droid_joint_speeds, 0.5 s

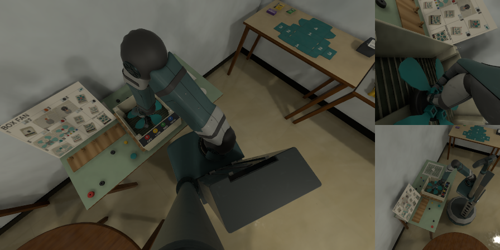R joints -38 39 128 -24 -19, 432 292 824, 15 -14 -98, 60 80 -2, 4, tips 16 33 124, 16 59 125, 7 45 63. Torso joints 647. Base. Camera -8 152 1573, 34 -13 -93, -37 -93 0

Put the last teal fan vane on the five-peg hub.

[0.00, 0.04, -0.01, -0.03, 0.00, 0.95, -0.002, -0.033, 0.009, -0.004, 0.032, 0.011, 0.000, 0.000, 0.000, 0.000, 0.000, 0.000, 0.000]
